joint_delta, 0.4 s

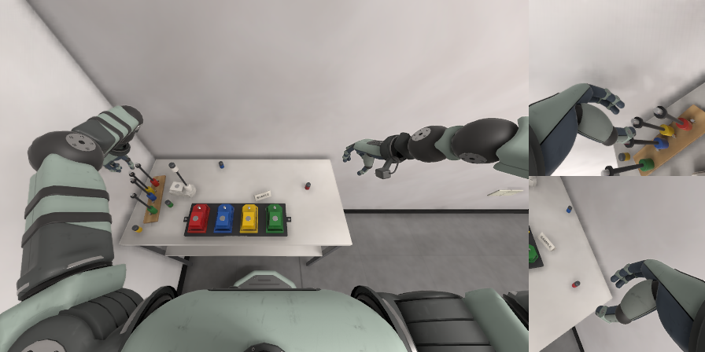R joints 169 48 6 127 24 -7 -53, 450 -271 1131, 0 1 -100, 91 42 0, 43, tips 13 11 104, 20 67 106, 6 67 105, -8 34 55. L joints 106 30 26 48 72 -13 24, 531 536 1010, -1 0 -100, 17 -99 0, 33, tips 12 -16 105, 20 -62 106, 5 -62 105, -8 -34 56. Torso joints 835. Base. Head 0 56. Camera 127 0 1556, 56 0 -83, 0 -100 0

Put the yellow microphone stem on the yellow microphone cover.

R498499501499499500500501t500500500i500500500m500500500r500500500 L494500502497496501504499t500500499i500500500m500500500r500500500 B500500500
